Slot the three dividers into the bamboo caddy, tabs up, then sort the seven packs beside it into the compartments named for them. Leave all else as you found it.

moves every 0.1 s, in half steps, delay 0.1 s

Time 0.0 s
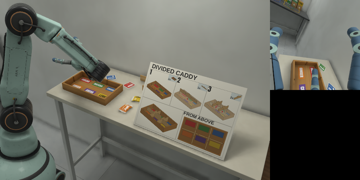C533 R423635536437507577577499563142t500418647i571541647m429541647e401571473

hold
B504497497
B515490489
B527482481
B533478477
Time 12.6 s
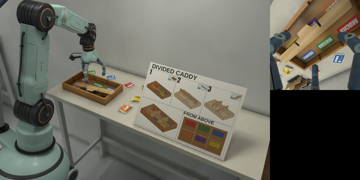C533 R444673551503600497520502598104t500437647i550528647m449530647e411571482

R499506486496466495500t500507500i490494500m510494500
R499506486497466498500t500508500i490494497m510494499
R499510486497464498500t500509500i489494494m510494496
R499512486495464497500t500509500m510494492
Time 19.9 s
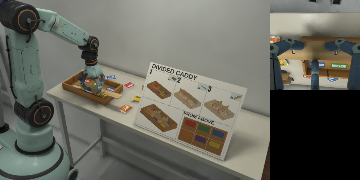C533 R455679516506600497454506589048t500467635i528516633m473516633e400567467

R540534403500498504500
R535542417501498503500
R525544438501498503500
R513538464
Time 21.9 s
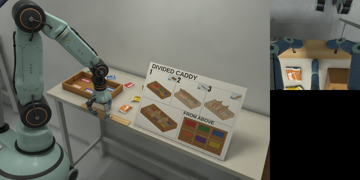C533 R462696496502600498453503588056t500463639i531518638m470518636e407569475

R500490500t500501499i500501500m498501502
R500484500
R500474500t500499500
R500466500
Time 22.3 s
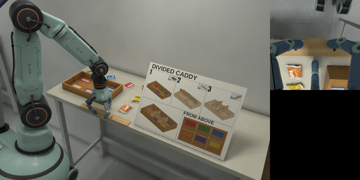C533 R462693496502600498453503588057t500464638i532519638m468519639e405568474

R500454500
R500448500
R500448500
R500456500
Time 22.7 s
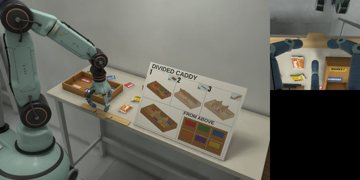C533 R462681496503600498453503588058t500463638i532519638m468519639e396568470

R500474500
hold
hold
hold
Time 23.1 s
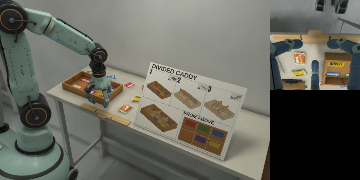C533 R462678496502600498453503588058t500463638i532519638m468519639e394568469

Rt500498501i502501501m498500501
Rt500488507i511506507m490506507
Rt500472510i521511509m480511509
Rt500462507i533519507m467519507
Rt500473502i525514503m475514503
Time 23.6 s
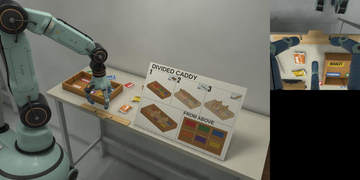C533 R462678496502600498453503588083t500449646i542524645m458525645e394568469

Rt500485498i518511498m482510498
Rt500493498i508504498m493504498
Rt500495499
Rt500498500
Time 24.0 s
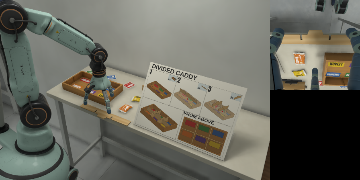C533 R462678496502600498453503588142t500419647i570540647m430540647e394568469

hold
R501498498502506505500t500513500i489494500m510494500
R502496497506516515500t500512500
R504494497508522523500t500510499i490495500m509495499
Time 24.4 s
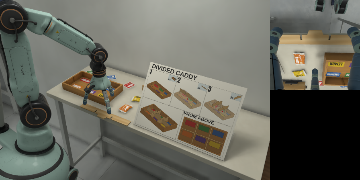C533 R462678496501600498454502589141t500421647i568539647m432539647e395568469

R502496497509524525500t500506499i490495499m509495499
R501496494508524527500t500506500i490494500m510495500
R500498491508524527500t500505500i490494500m510494500
R501498489509526528500t500506500i489494500m511494500
